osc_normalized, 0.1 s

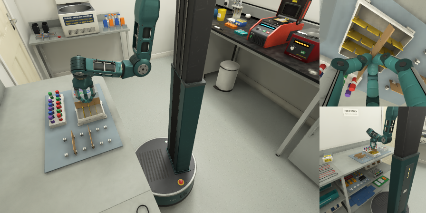R 414 -22 106, 7 -2 -100, -18 98 -3, 0, tips 0 -10 153, 7 4 152, -6 3 152. Base. Camera 238 793 705, -19 -73 -65, -97 25 0

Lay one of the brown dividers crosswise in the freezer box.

[0.000, 0.000, -0.006, 0.004, -0.013, 0.005, 0.98, 0.000, 0.000, 0.000, 0.000, 0.000, 0.000, 0.000, 0.000, 0.000, 0.000, 0.000, 0.000]
